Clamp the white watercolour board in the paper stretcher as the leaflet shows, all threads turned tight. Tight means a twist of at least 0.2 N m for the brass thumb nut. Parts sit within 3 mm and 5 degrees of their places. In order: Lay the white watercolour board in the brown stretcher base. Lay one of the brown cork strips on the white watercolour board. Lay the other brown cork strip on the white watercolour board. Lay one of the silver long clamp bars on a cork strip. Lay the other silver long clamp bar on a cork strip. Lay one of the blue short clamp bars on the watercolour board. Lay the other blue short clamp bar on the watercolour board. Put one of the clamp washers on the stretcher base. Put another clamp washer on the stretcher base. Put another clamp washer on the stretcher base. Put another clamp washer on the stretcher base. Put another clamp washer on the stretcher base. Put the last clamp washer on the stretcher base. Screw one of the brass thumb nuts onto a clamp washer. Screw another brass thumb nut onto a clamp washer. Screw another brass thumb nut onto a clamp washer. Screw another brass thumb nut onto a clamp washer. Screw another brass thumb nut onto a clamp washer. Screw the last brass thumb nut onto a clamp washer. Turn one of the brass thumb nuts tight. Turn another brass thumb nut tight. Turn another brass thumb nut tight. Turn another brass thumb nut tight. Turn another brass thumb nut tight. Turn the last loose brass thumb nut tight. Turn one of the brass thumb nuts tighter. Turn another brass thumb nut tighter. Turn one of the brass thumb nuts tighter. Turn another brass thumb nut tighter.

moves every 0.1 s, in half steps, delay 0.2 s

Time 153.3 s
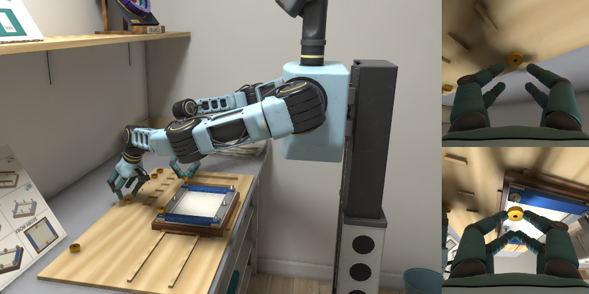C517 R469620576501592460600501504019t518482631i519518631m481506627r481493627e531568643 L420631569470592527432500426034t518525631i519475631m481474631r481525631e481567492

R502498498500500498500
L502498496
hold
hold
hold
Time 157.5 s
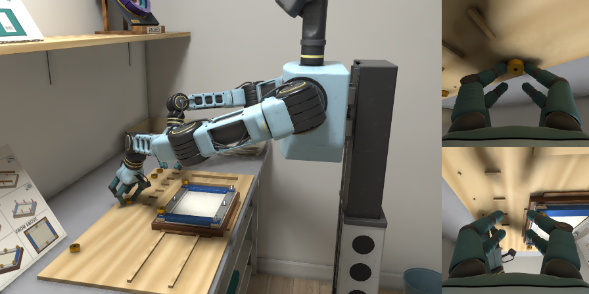C517 R454618596489591460596500473035t518474631i519526631m481526631r481475631e532565644 L420636569469591528433500426023t518520630i519481630m481480630r481519630e482569493

R422506597502554502500 Lt500502500i500498500m500504500
R431516585502550502500 Lt500497499i500504499m500502499r500498499
R449532564502536502500 L504492498t500492498i500511497m500507498r500492497
R468546539502522502500 L504482498t500488496i500517494m500512495r500487494
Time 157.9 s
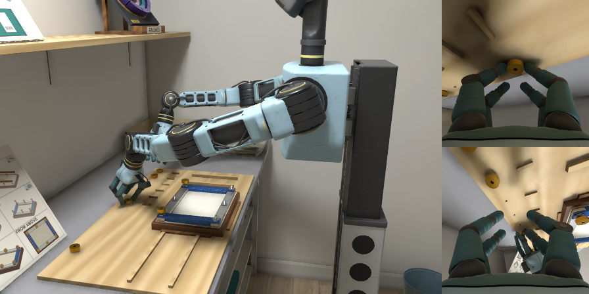C517 R439618614477591466582499443035t518474631i519526631m481526631r481475631e528564642 L420636569469591528433500426026t518521631i519479631m481483631r481516631e482569493

R485556519 L502466496t500489496i500517494m500513495r500487494
R494556506 L504454496t500488496i500517494m500510496r500490496
R500542500 L510432494t500489497m500505498r500495498
R502526498 L524416493500502500500
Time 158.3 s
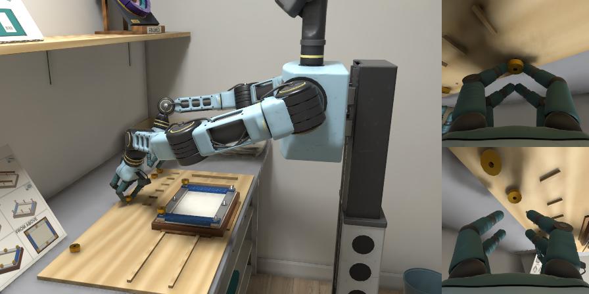C517 R433626622473591469574500433035t518474631i519526631m481526631r481475631e525566638 L420632569469591528433500426020t518518630i519482631m481493627r481506627e481568492

L559422484500520500500i500518493
L597444474500538498500
L625470465500550498500
L638488461500552498500e500502408
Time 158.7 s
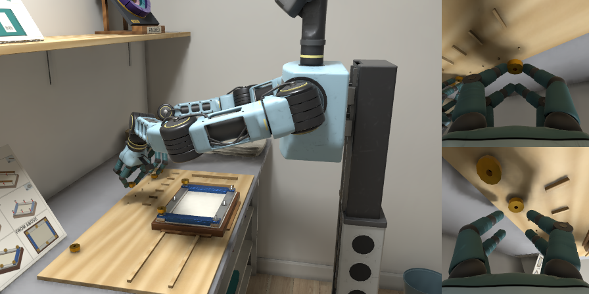C517 R432631622472591470574500433035t518474631i519526631m481526631r481475631e524568637 L426620568470591529429500430020t518517631i519482631m481493627r481505627e478563485

L638498463500552498500
L629502467498548498500
L603512474498538498500
L573524481498528498500
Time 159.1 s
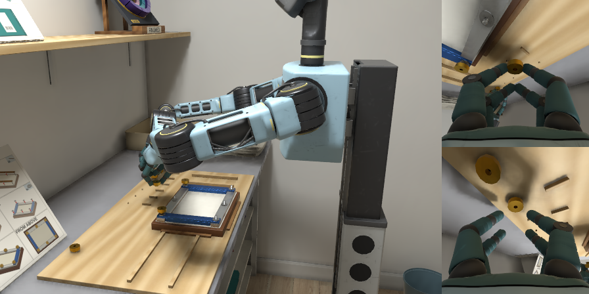C517 R432631621472591470574501433035t518474631i519526631m481526631r481475631e524568637 L449617562480591537411499454020t518517631i519482631m481493627r481505627e477564468

L539526487
L518520495
hold
hold
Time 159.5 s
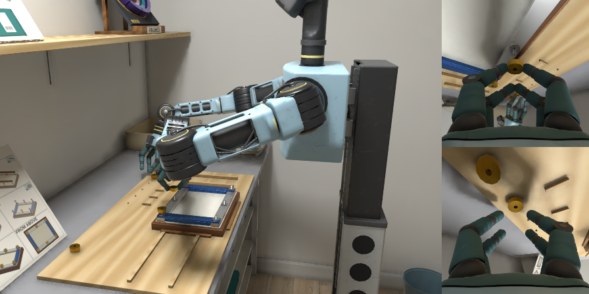C517 R432631622472591470574501433035t518474631i519526631m481526631r481475631e524568637 L461620559487591539405500468020t518517631i519482631m481493627r481505627e479566462

hold
hold
R502498498
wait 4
L502500494
L502502490
L504504488
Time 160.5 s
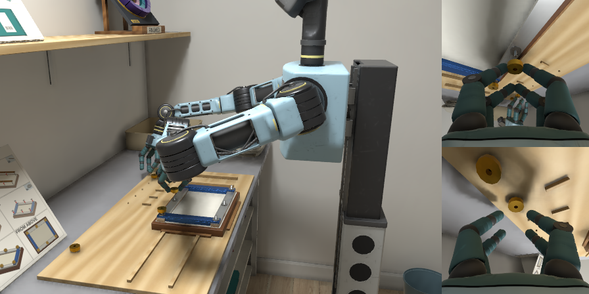C517 R432631622472591470574501433035t518474631i519526631m481526631r481475631e524568636 L461621559487591539405500469020t518517631i519482631m481493627r481505627e479566462

L504504488
L504504492
L502506494
L502508498
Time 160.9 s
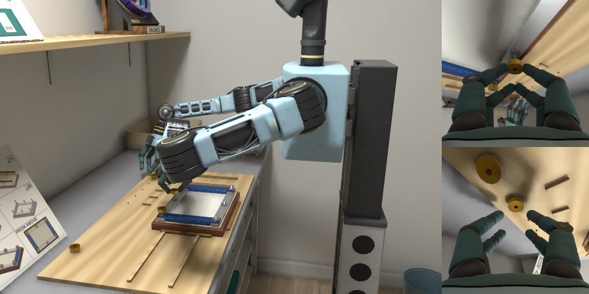C517 R432631622472591470574501433035t518474631i519526631m481526631r481475631e524568636 L461622557487591539405500469020t518517631i519482631m481493627r481505627e480566460

L502512498
L502512498
L502512498t500492497i500514495m500503498r500497498
L500508498t500497500i500505499m500501500r500499500
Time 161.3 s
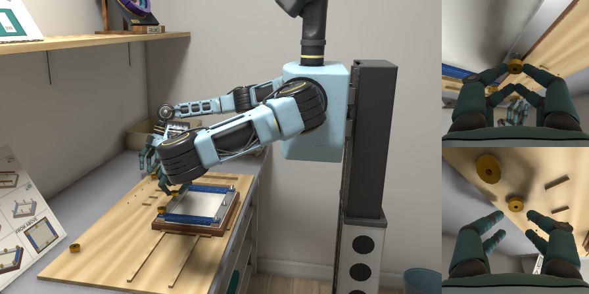C517 R432631622472591470574501433035t518474631i519526631m481526631r481475631e524568636 L461624557487591539405500469020t518517631i519482631m481493627r481505627e480567460

Lt500501500i500499500m500499500r500501500
L502502498t500503500i500497500m500497500r500503500
Lt500505499i500495499m500495500r500505500
Lt500507499i500494499m500489502r500513502
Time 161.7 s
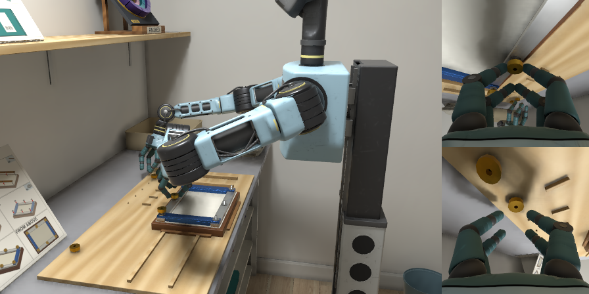C517 R432631622472591470574501433035t518474631i519526631m481526631r481475631e524568636 L461626557487591539405500469022t518518631i519480631m481492628r481506627e480568460

Lt500504500i500497500m500488503r500513503
Lm500490503r500512503
Lm500493502
Lr500505501
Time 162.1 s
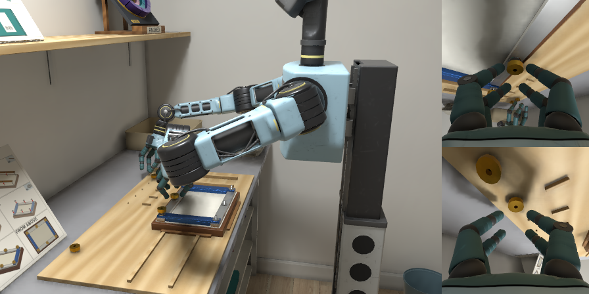C517 R432631622472591470574501433035t518474631i519526631m481526631r481475631e524568636 L461626557487591539405500469033t518525630i519475631m481483629r481516629e480568460

Lr500503501
hold
Lm500499500
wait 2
R504504500500500498500 L502482498
R506510500 L498466494t500501500i500499500m500498500r500501500
